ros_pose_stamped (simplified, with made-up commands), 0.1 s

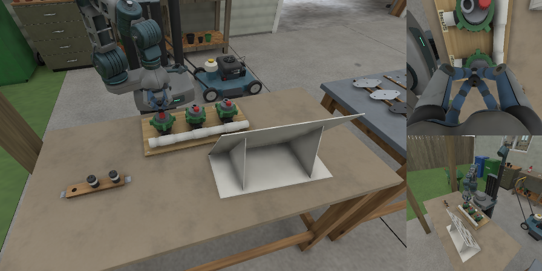R 342 4 151, 0 0 -100, 63 -78 0, 21, tips 0 -20 156, 20 0 157, 0 20 156, -20 0 156. Base. Camera 1021 -12 647, -67 19 -72, 28 96 -1
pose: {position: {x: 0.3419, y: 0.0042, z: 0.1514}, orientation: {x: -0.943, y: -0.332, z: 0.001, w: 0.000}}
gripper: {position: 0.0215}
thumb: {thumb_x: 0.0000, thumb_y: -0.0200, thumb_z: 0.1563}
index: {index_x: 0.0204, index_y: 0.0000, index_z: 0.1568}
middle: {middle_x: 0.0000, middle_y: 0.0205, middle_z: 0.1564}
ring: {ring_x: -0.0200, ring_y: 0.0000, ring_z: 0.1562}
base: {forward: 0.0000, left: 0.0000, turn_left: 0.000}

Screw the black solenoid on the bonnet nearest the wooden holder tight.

pose: {position: {x: 0.3426, y: 0.0048, z: 0.1533}, orientation: {x: -0.959, y: -0.282, z: 0.001, w: 0.001}}
gripper: {position: 0.0069}
thumb: {thumb_x: 0.0000, thumb_y: -0.0102, thumb_z: 0.1514}
index: {index_x: 0.0039, index_y: 0.0000, index_z: 0.1482}
middle: {middle_x: 0.0000, middle_y: 0.0057, middle_z: 0.1488}
ring: {ring_x: -0.0057, ring_y: 0.0000, ring_z: 0.1490}
base: {forward: 0.0001, left: 0.0000, turn_left: 0.000}
